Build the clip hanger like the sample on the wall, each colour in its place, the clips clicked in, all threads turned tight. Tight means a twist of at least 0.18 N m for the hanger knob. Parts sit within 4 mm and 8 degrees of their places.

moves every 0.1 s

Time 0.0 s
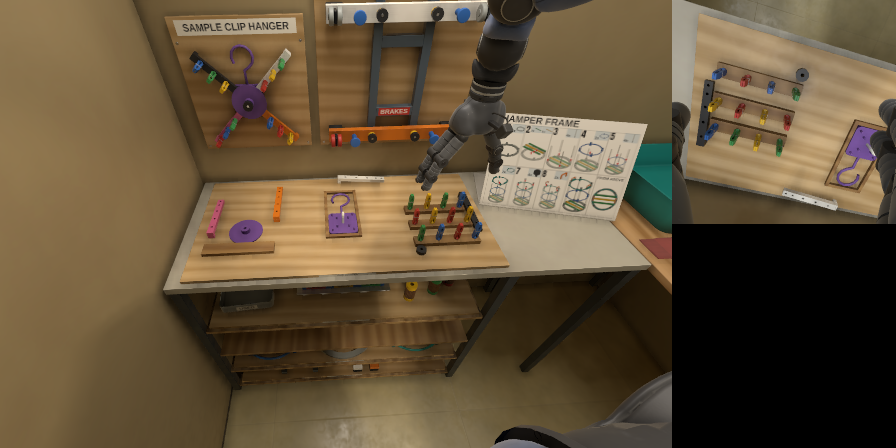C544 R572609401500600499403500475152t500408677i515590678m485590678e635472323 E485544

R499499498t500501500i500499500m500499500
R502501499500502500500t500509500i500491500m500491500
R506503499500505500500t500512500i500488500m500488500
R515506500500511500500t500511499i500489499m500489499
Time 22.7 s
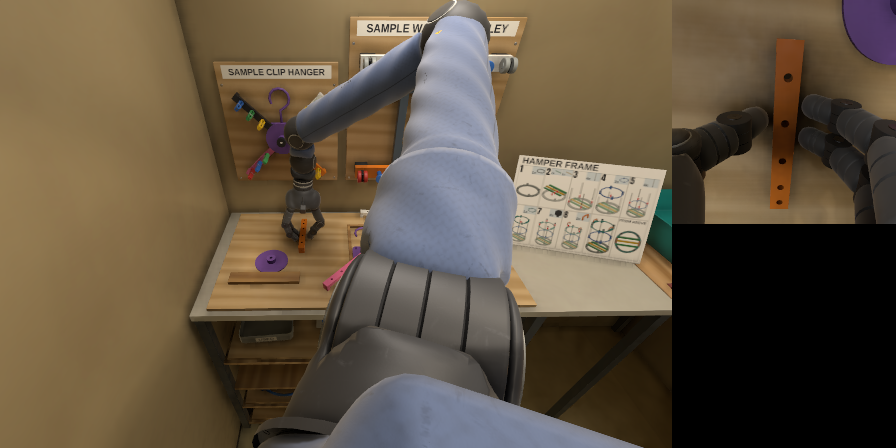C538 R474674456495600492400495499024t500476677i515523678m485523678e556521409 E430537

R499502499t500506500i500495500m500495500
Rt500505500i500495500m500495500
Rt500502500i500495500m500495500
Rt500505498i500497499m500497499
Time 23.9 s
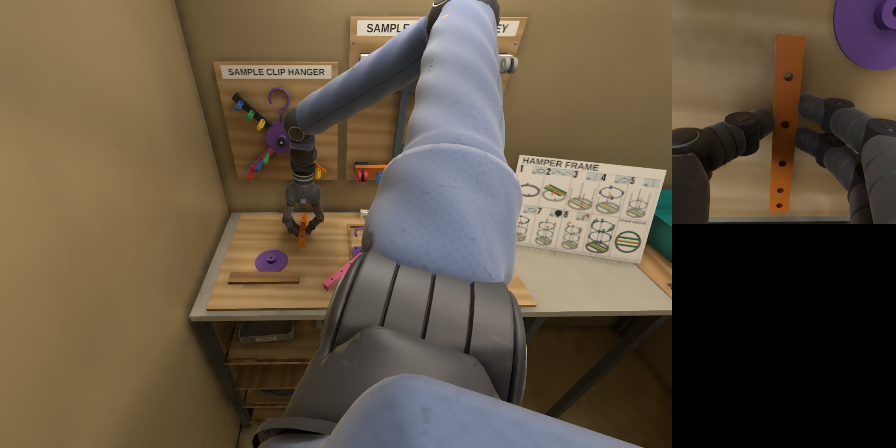C538 R475665454495600493400495498014t500482676i515518677m485518677e557514407 E430537

R513467487501495500500
R523471484501493500500
R533480480501490500500e502481491
R541488477501488500500e504480489
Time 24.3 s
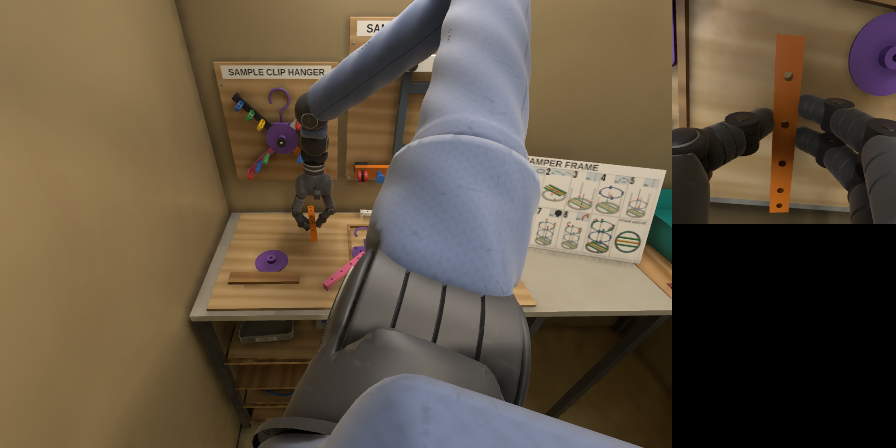C538 R486654447495600494401494486014t500482676i515518677m485518677e562498399 E430537

R549495473501486500500
R553498471501484500500
R554499470501484500500
R554500470501485500500
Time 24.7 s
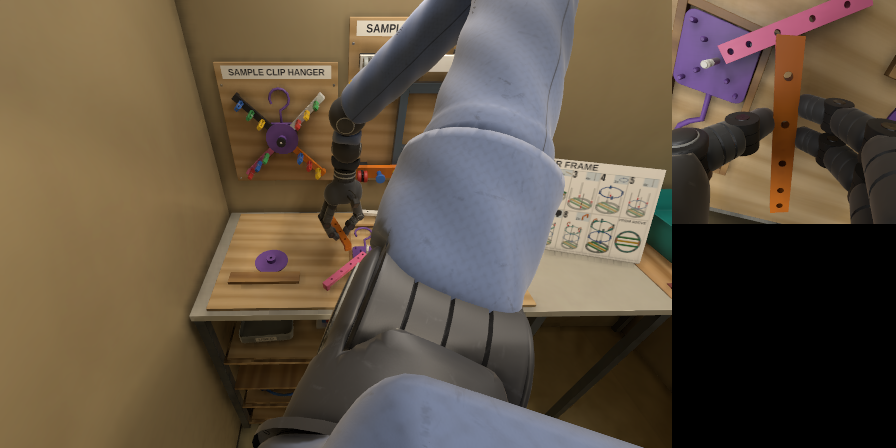C538 R505654436496600495406494466014t500482676i515518677m485518677e570483387 E430537

R554500471501485500500e504488490
R553500470501484500500
R554500470501484500500
R553501471501485500500
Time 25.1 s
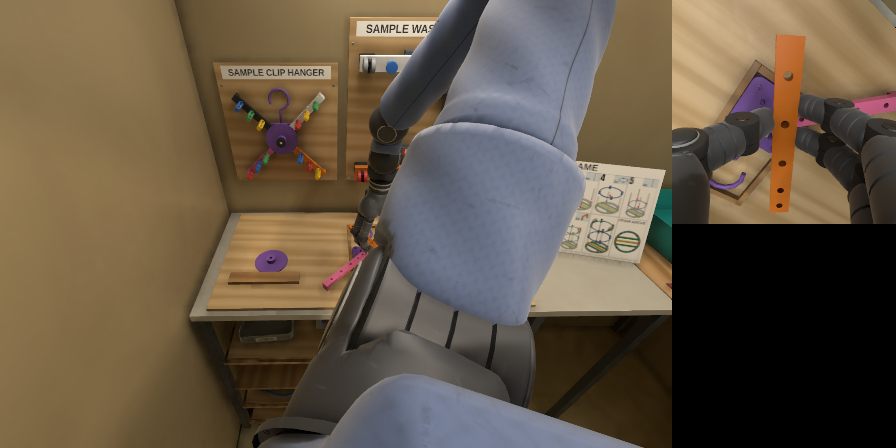C538 R531654422496600496418495443014t500482676i515518677m485518677e574473376 E430537

R547505474501487501500
R540510478501488501500
R530513483500491500500
R520514489500494499500
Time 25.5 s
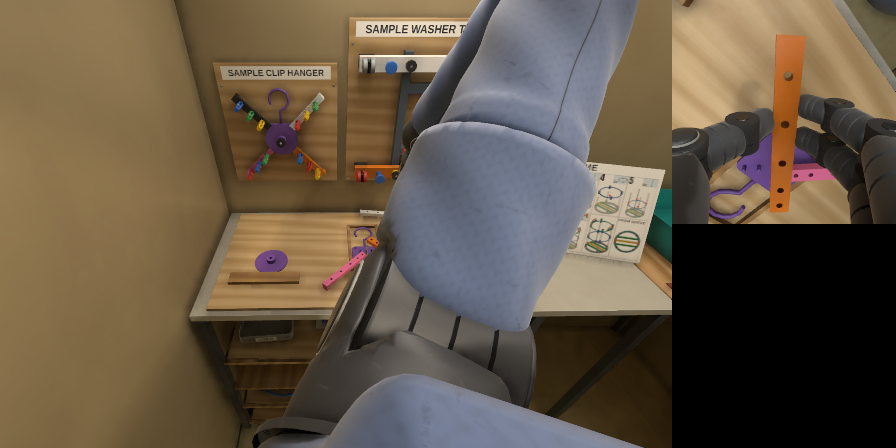C538 R546658414496600496428494431014t500482676i515518677m485518677e578470372 E430537

R511513493
R505510496500499500500
R502505498
hold
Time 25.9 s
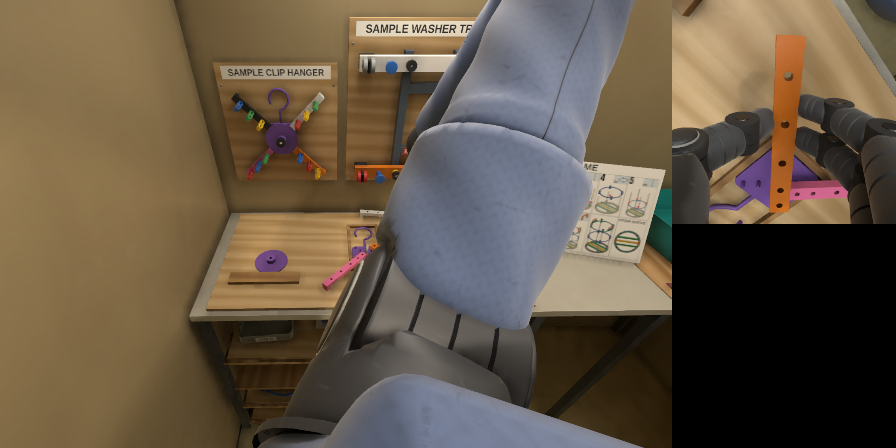C538 R548662413496600496429494429014t500482676i515518677m485518677e579472373 E430537

hold
R501506499501500500500
R501514500
R501520500
R502522500
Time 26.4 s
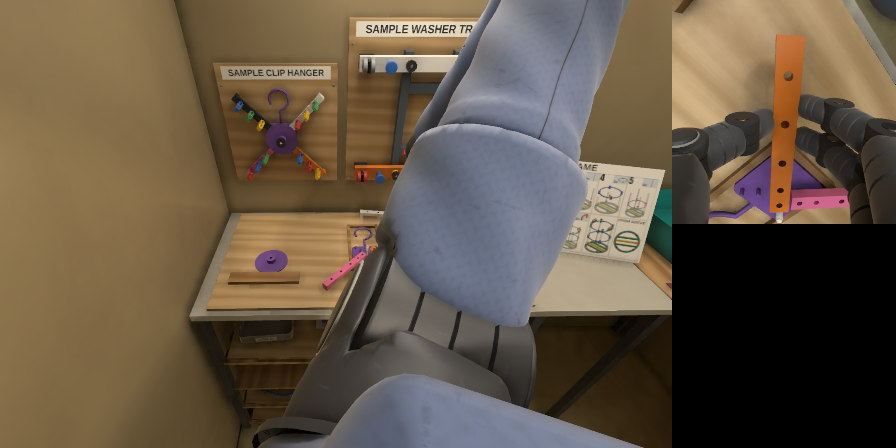C538 R548666413496600497429495429014t500482676i515518677m485518677e579476377 E430537

R502519499501499500500
R501514498
R500508498
R500506498
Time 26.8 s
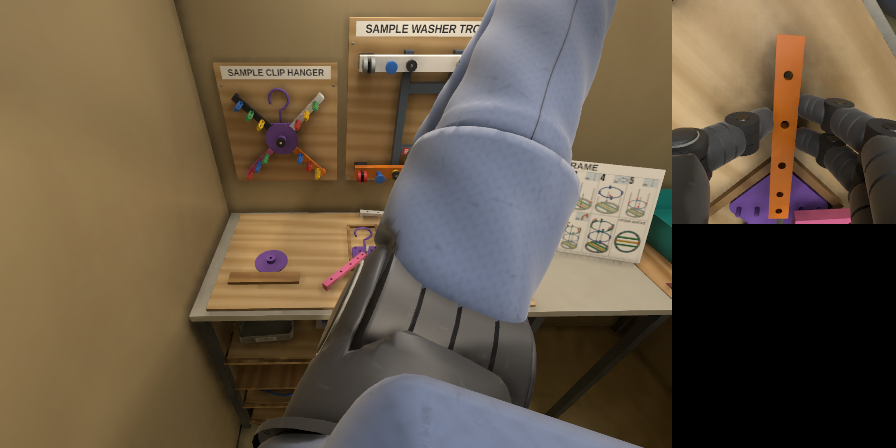C538 R548673413496600497430495429013t500482676i515518677m485518677e579481380 E430537

hold
hold
R501504499
R501502498
R500498498
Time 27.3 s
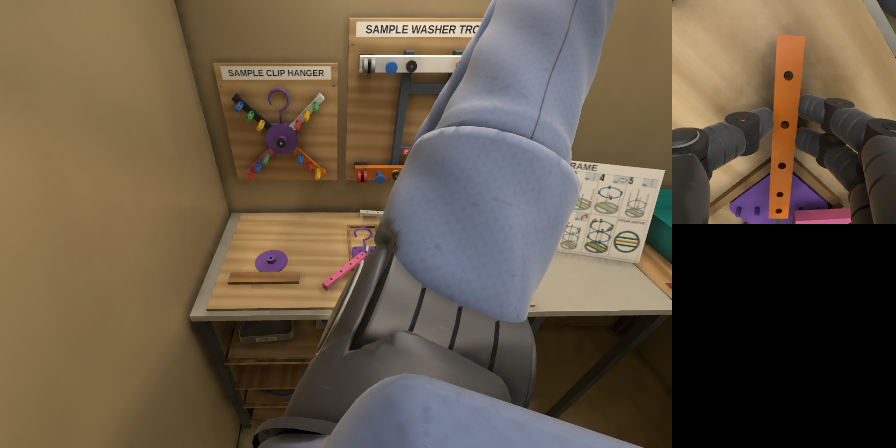C538 R548673414496600498430495429013t500482676i515518677m485518677e579481381 E430537

R500495498501500500500
R499494497
R499494497
R500496498
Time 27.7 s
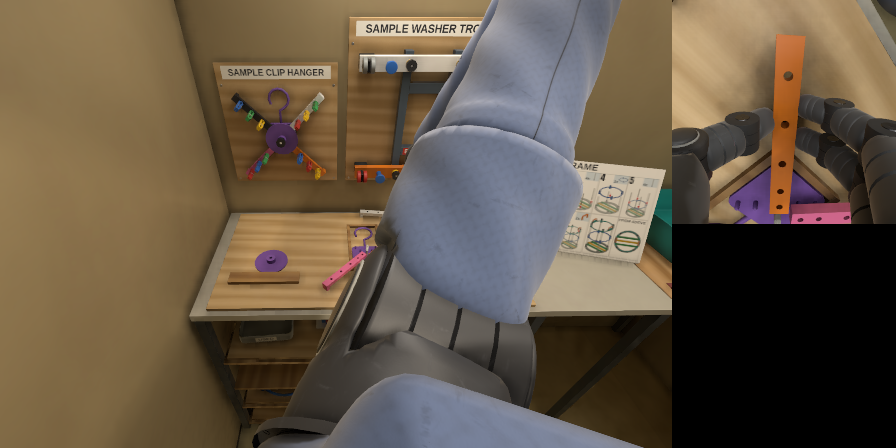C538 R548671413496600498430496429014t500482676i515518677m485518677e579479379 E430537

hold
hold
hold
hold
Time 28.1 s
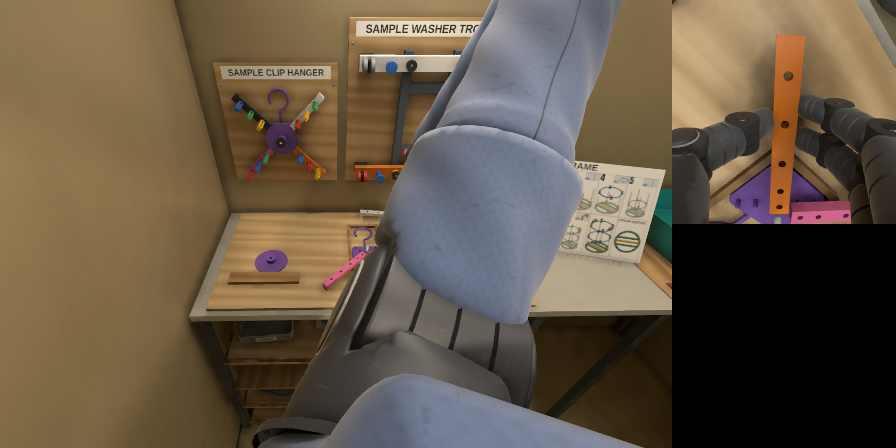C538 R548671413496600498430496429014t500482676i515518677m485518677e579479379 E430537

R502500498
hold
hold
R501500499
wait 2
R500501499499501499500
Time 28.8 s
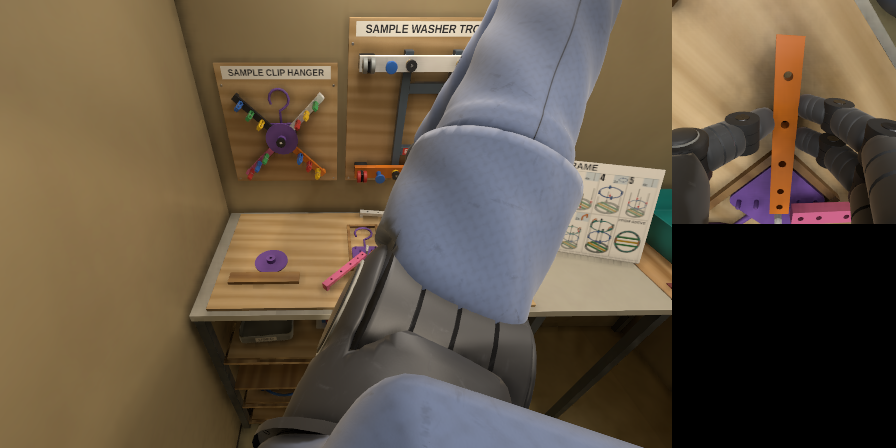C538 R548671413496600498430496429014t500482676i515518677m485518677e579479379 E430537

R500503499498501499500
R500506498498501499500
R501508498
R501507499
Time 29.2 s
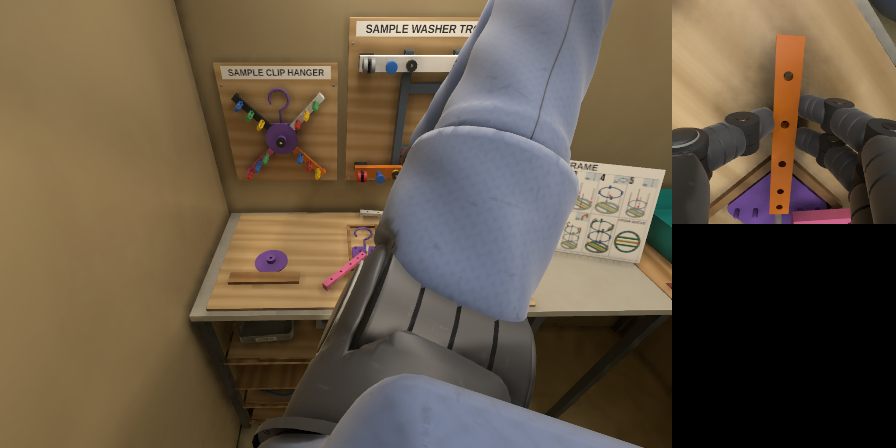C538 R548673413497600496429495430014t500482676i515518677m485518677e578481381 E430537

R501505499
R501503499
hold
hold
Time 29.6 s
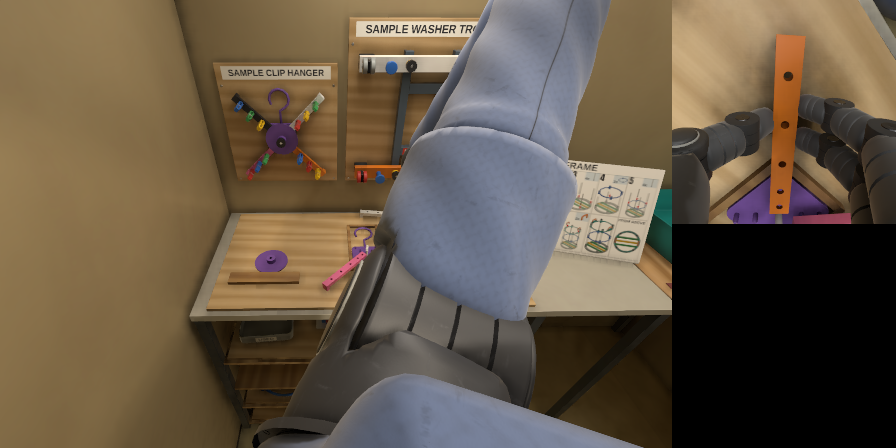C538 R548674413497600496429495430013t500482676i515518677m485518677e578482382 E430537

Rt500512496i500491497m500491498
Rt500501500i500499500m500499500
R501501499t500499500i500501500m500501500
Rt500497500i500502500m500503500
Rt500497500i500503500m500503500
Rt500494500i500505500m500506500
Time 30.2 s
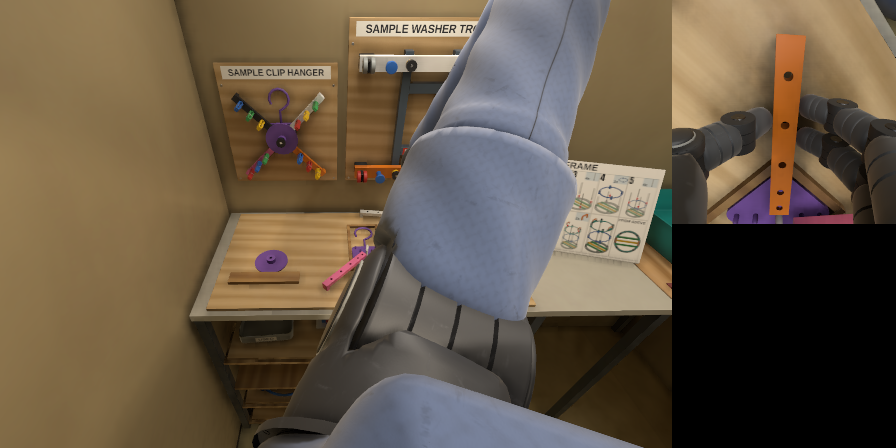C538 R548674413497600496429495430020t500479676i515521678m485521677e578483382 E430537

R501500498t500494500i500505500m500504500
hold
hold
hold
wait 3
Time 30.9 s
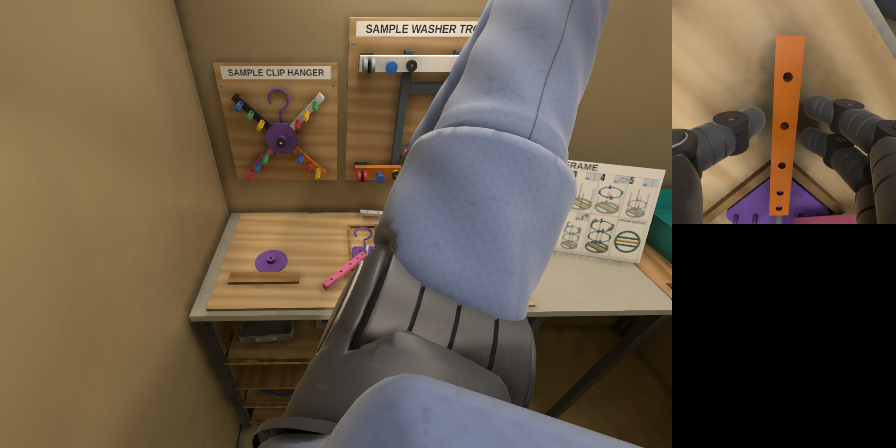C538 R548674413497600496429495430030t500473676i515526678m485525678e578483382 E430537

hold
R501497499
R501493499
R501486498500501500500
R500479498500502500500
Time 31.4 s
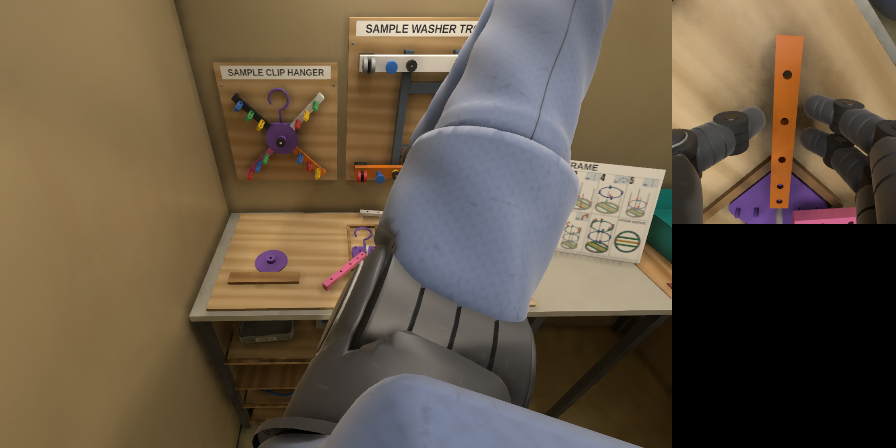C538 R548671413497600496428495430030t500473676i515526678m485525678e578480380 E430537

R495474498500506500500
R489473498500512501500
R481476499501521501500
R473482498501530501500
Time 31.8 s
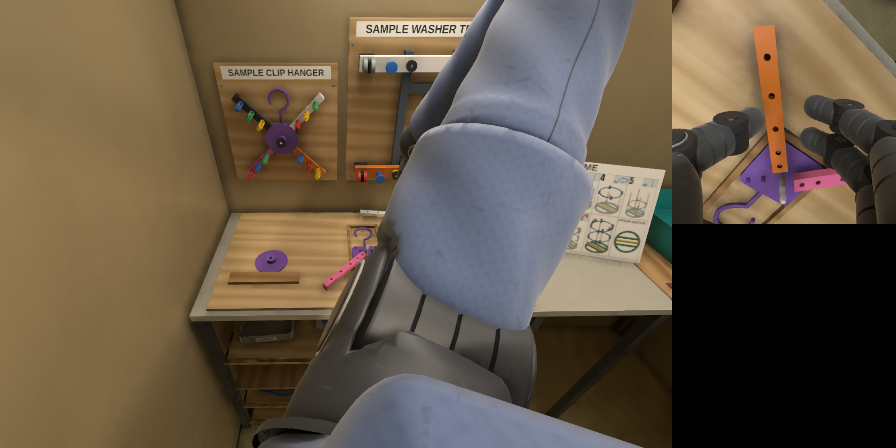C538 R543660413496600497417495445030t500473676i515526678m485525678e580473373 E430537

R468490497501536501500
R464496497502539501500
R464499497502539500500
R464500497502539500500
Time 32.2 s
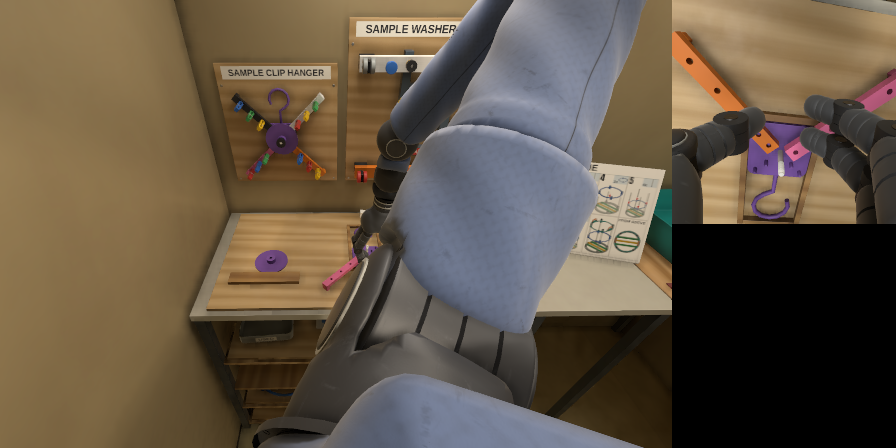C538 R529657412495600502401495491030t500473676i515526678m485525678e582476374 E430537

R464501496502538500500
R466503497502537500500
R467507497502536500500
R471510497502532500500
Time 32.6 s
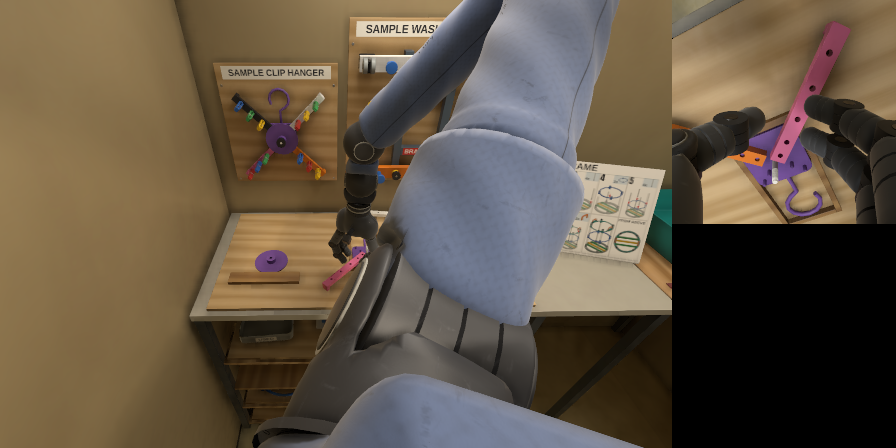C538 R512659412499600507414496551030t500473676i515526678m485525678e579484383 E430537

R478512498501524500500
R486512498500516500500
R494511498500508500500
R499507498501503500500
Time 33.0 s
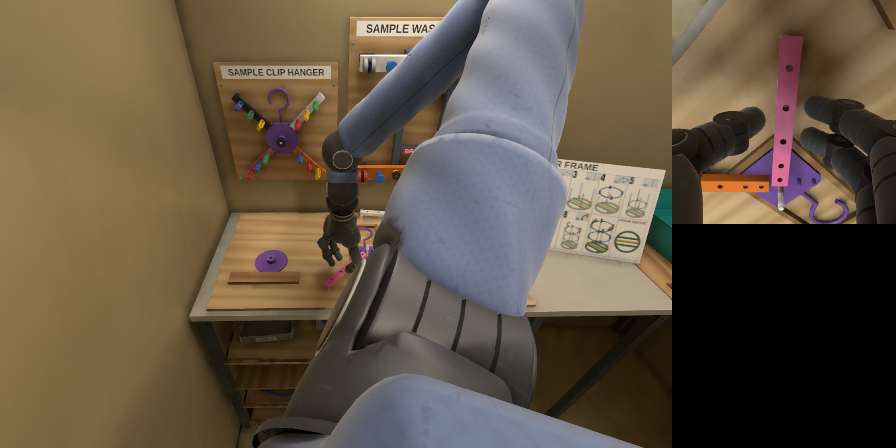C538 R506664411502600508430496572030t500473676i515526678m485525678e576493390 E430537

R501503498
hold
hold
hold
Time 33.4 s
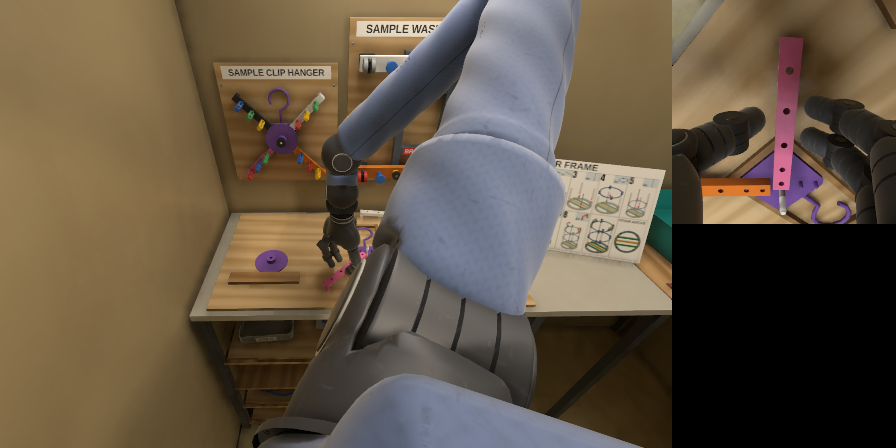C538 R506665411502600508431495572030t500473676i515526678m485525678e576494391 E430537

R500504500
R500509501
R501514501
R501516501t500504500i500497500m500497500
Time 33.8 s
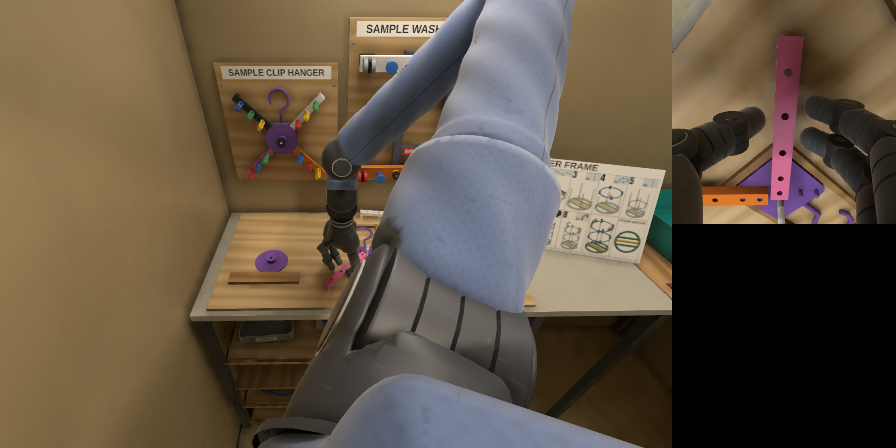C538 R506669412502600508431495572030t500473676i515526678m485525678e575496393 E430537

R501512501t500505500i500496500m500496500
R501507499t500505500
R500503498t500505500i500496500m500496500
Rt500505500i500496500m500496500
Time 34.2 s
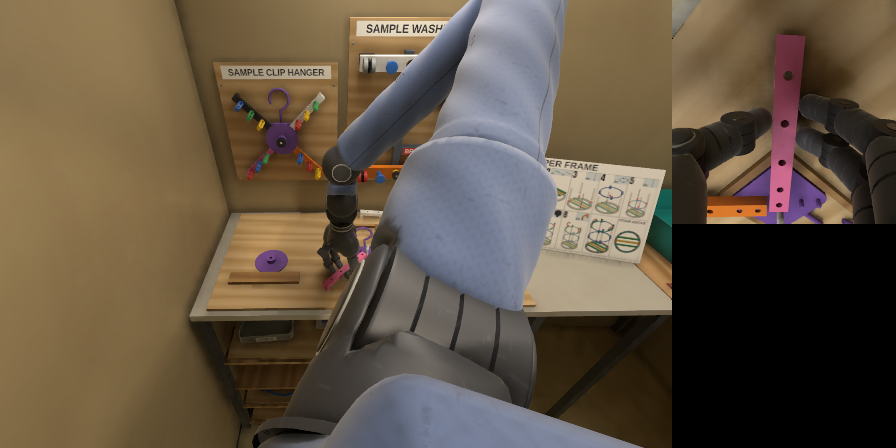C538 R506672412502600508431495572019t500479676i515521678m485521678e574499394 E430537

Rt500505500i500496500
Rt500499500i500496500m500501500
R501500499t500508497i500495498m500495498
Rt500517492i500488495m500487495
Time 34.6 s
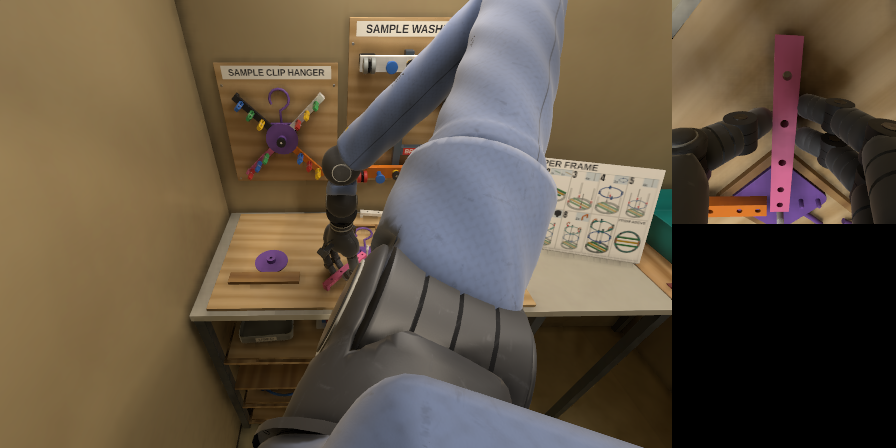C538 R506672413502600508431495572017t500480677i515519678m485520678e574499394 E430537

R501498499500500501500t500524488i500484493m500482493
R501496499t500522490
R501494498498499502500i500483493
R501494498497499503500
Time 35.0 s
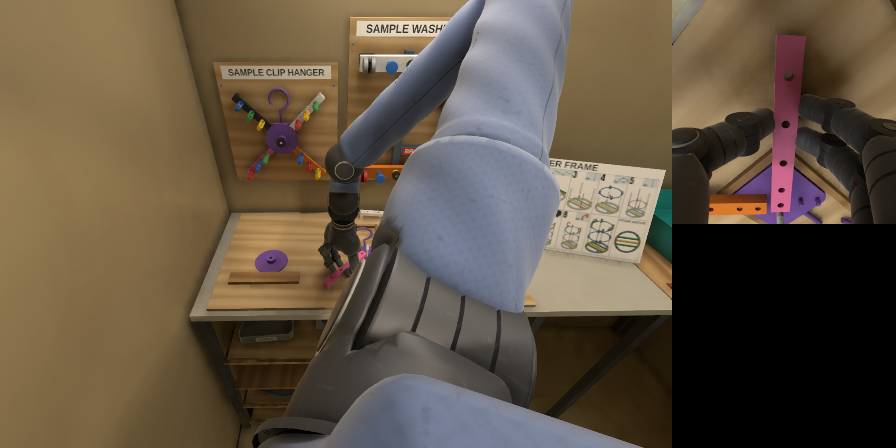C538 R506671412500600506430495572014t500482675i515519677m485519677e575498393 E430537

R501495499497499504500
R500496499498499503500
R501498499
hold
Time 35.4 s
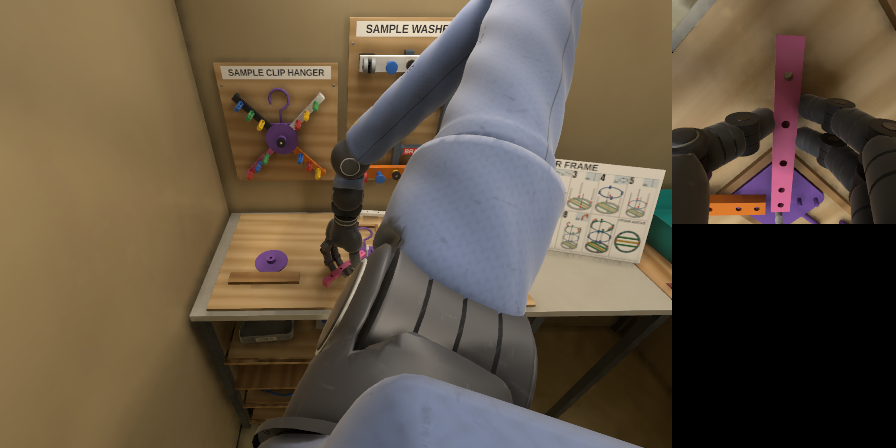C538 R506670412496600504430495571014t500482675i515519677m485519677e577495391 E430537

hold
R500501499
R501502499500501500500
R501505498
R501507498
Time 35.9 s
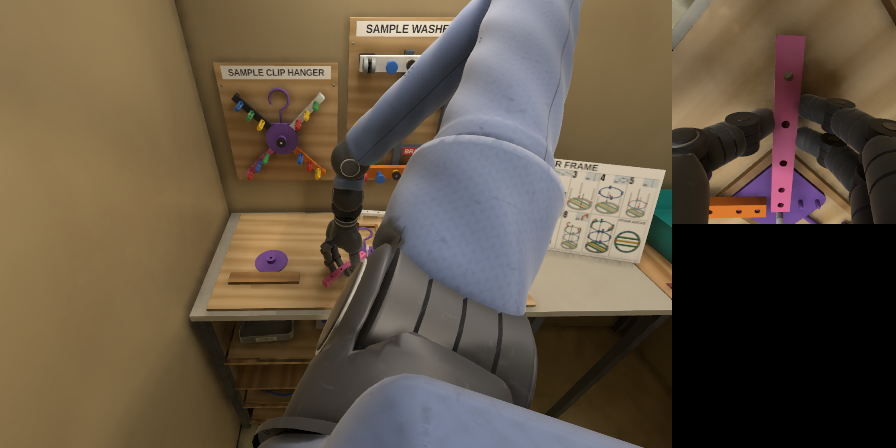C538 R506671412497600504430495572014t500482675i515519677m485519677e577496391 E430537

R501507499
R501506499
R501505499
R501504499
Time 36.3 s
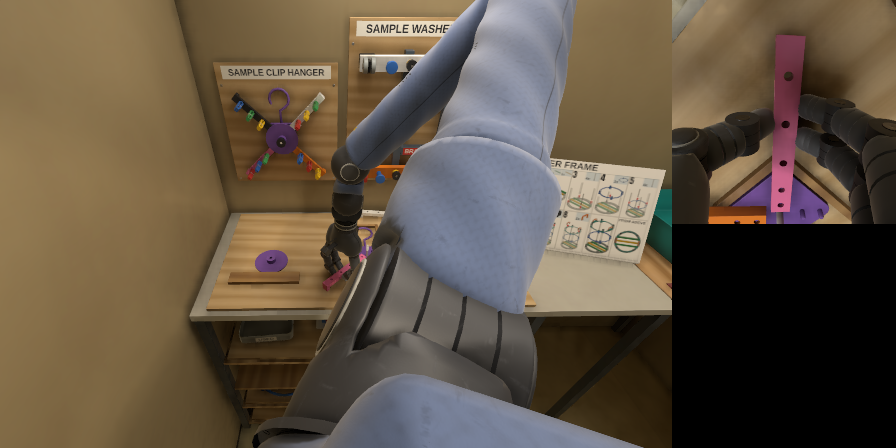C538 R506673412497600504430495572014t500482675i515519677m485519677e577499393 E430537

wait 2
R500501498t500516493i500487495m500487495
Rt500506498i500496499m500495499
R501500498t500499500i500501500m500501500
Rt500498500i500502500m500502500
Rt500497500i500503500m500503500
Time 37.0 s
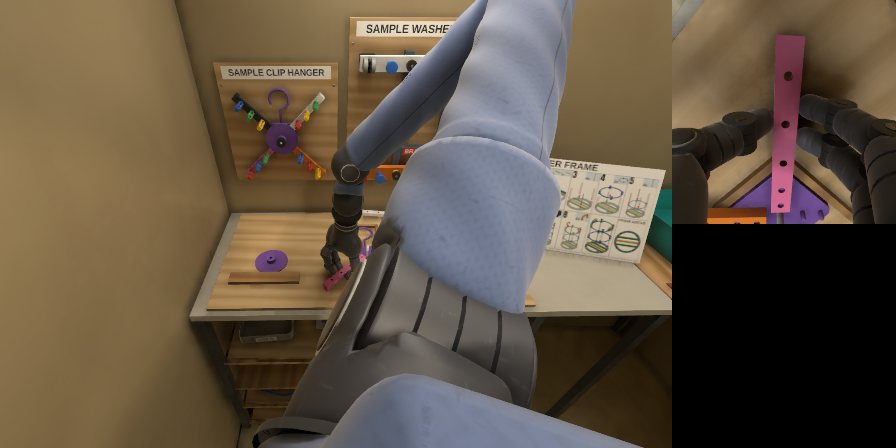C538 R506674412497600504430495572018t500480676i515521677m485521677e577499393 E430537

Rt500496500i500504500m500504500
R500500499t500494500i500505500m500505500
Ri500503500m500503500
hold
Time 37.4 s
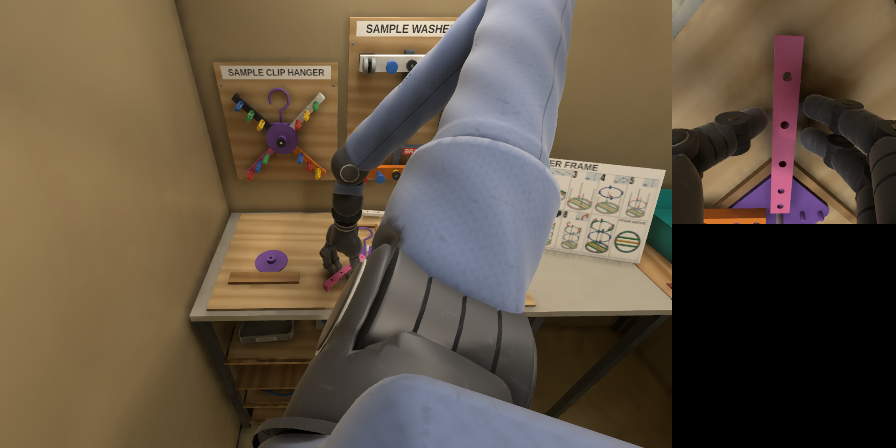C538 R506674412497600504430495572029t500474676i515525677m485526677e576499393 E430537

Rt500498501i500501501m500500501
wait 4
R501499499
R501495498
R501490498
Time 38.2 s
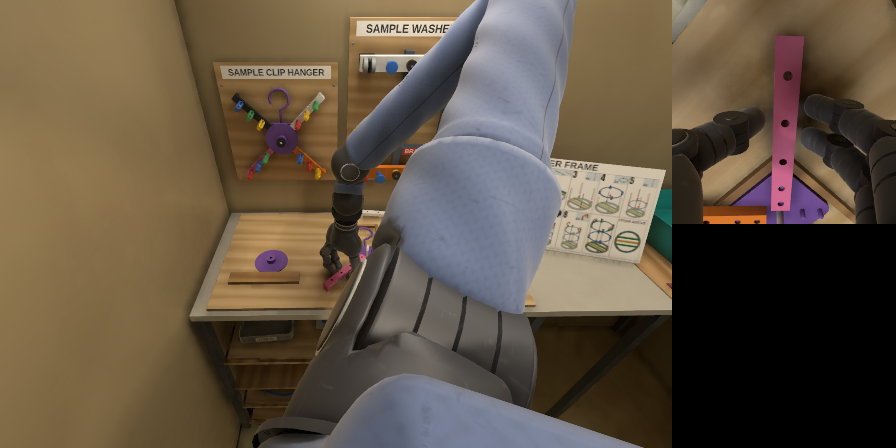C538 R506673412497600504430495572031t500472677i515526678m485526678e577498392 E430537

R501482499
R501475500e497493498
R503470504502497499500
R507469509504494498500t500497500i500503500m500504500
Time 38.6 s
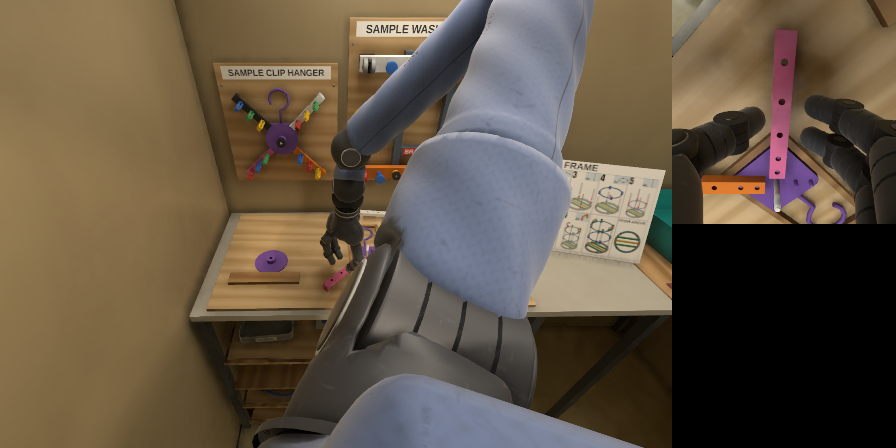C538 R506663413497600505429494570031t500472677i515526678m485526678e578490387 E430537

R513473516507489498500t500492500i500508500m500509500
R519479524510484497500t500492500
R525487533514479497500
R529494539517475498500
